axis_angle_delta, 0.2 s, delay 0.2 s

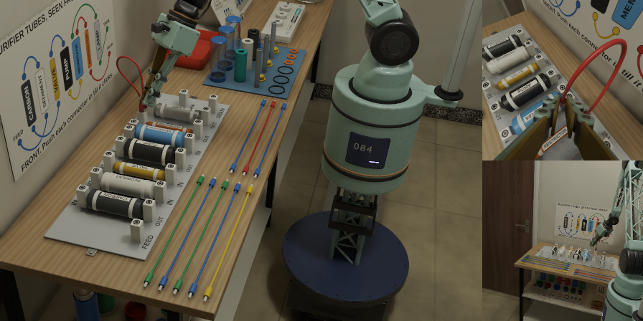R 310 -661 145, 43 -28 -86, -67 -74 -9, 13. Base. Camera 1765 -29 1075, -79 -18 -59, -26 96 5

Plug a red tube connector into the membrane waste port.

position: 1.5 -2.9 -1.9; rotation: -0.88 0.48 0.04 4.9; gripper: 0.0
